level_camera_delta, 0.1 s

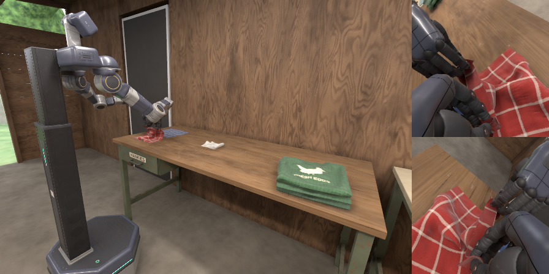R -379 345 1513, 0 100 0, -79 0 61, 0, tips 16 43 122, 21 56 125, 4 55 125, -12 52 122, -27 54 109. L -488 345 1599, 0 100 0, -79 0 62, 0, tips 16 -42 123, 21 -57 125, 4 -57 124, -12 -53 121, -27 -55 109. Base. Camera 1243, 1 26 97, 100 -2 0

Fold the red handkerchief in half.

R500500500500500500500t501505498i499496499m500499500r500500500l500500500 L500500500500500500500t500494498i500504499m500501500r500500500l500500500 B523498499
